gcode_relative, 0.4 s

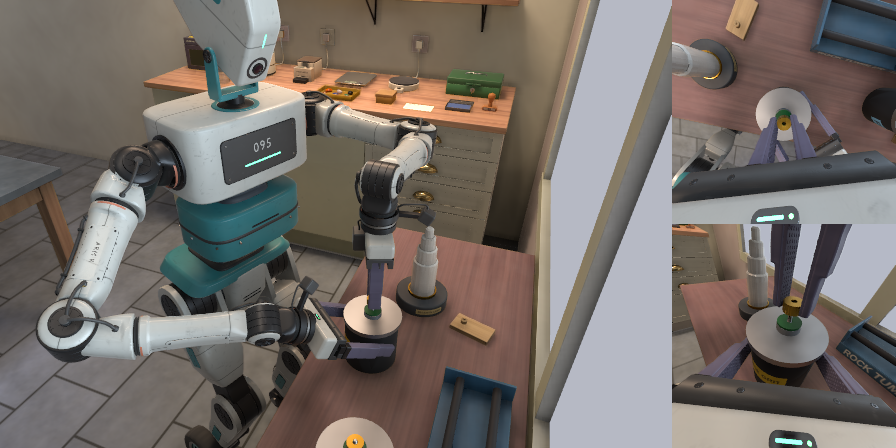R 469 -11 70, 31 83 -47, 94 -35 0, 109. L 471 -11 163, 0 0 -100, 67 -74 0, 24. Base. Camera 888 -587 779, -57 63 -53, 74 67 0

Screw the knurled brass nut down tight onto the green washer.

T1 G91 G1 X0.0 Y0.0 Z0.0 A0.0 B0.0 C0.0 S104.3
T2 G91 G1 X0.4 Y0.1 Z-5.0 A0.1 B0.0 C36.4 S19.4
